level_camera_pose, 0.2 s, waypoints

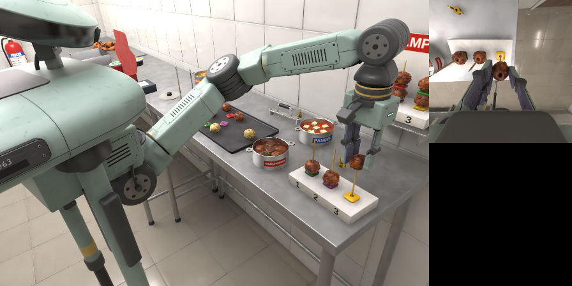R 281 387 524, 0 100 0, 51 0 -86, 31. Base. Camera 536, -5 52 85, 100 10 0
R570597381500600500551500414031 B500500500

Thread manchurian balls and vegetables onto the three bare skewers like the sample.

R570606381500600500551500414029
